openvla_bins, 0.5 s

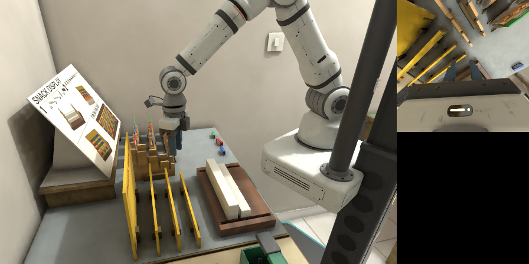R -72 54 787, 0 89 45, 35 -42 84, 30. Base. Camera 537, 0 -89 -45

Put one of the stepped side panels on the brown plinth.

102 116 143 128 65 97 64 128 128 128
